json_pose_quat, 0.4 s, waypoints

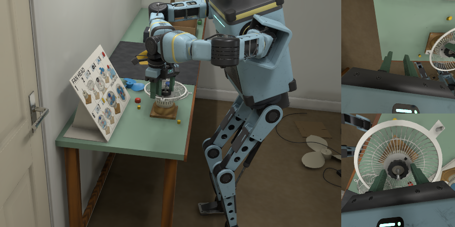R 379 48 115, 0 0 -100, 84 55 0, 66. L 464 259 207, 0 1 -100, -49 -87 -1, 31. Base. Camera 733 1821 991, -19 -86 -48, -98 18 6
{"right": {"position": [0.379, 0.048, 0.115], "rotation": [0.001, -0.477, -0.879, 0.001], "gripper": 0.066}, "left": {"position": [0.464, 0.259, 0.207], "rotation": [0.003, -0.968, 0.252, -0.001], "gripper": 0.031}, "base": [0.000, 0.000, 0.000]}

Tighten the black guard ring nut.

{"right": {"rotation": [0.003, -0.496, -0.868, 0.002]}}
